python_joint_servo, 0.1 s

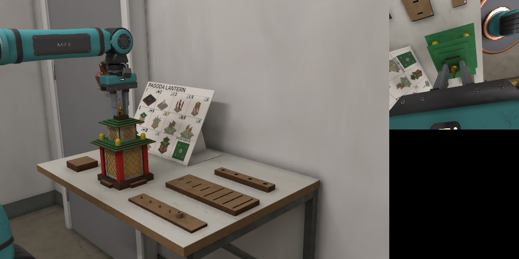R joints -16 -18 108 0 90 -87, 455 111 238, 0 0 -100, -98 -22 0, 26. Camera 22 -1142 502, 48 84 -25, 87 -50 -2
arm.servo_j([-0.275, -0.313, 1.888, -0.002, 1.569, -1.513])
arm.gripper.move(0.026)

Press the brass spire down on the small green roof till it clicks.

arm.servo_j([-0.276, -0.311, 1.870, -0.002, 1.585, -1.512])
